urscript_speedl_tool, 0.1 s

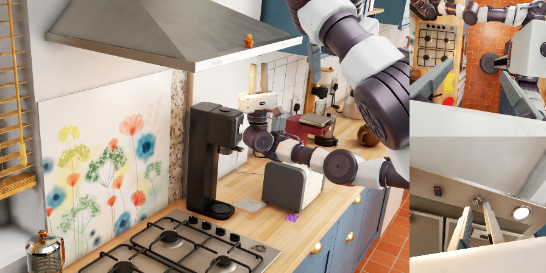R 169 273 1313, -7 -100 5, 91 -4 40, 24. L 271 210 860, 24 90 36, 73 7 -68, 104. Camera 1899, 2 36 93, 100 -5 0

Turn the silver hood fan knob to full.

speedl(in_tool([0.007, -0.002, -0.046, 0.00, 0.00, 0.00]), a=5) # right
rq_move(196) # right
speedl(in_tool([0.000, 0.000, 0.000, 0.00, 0.00, 0.00]), a=5) # left
rq_move(0) # left
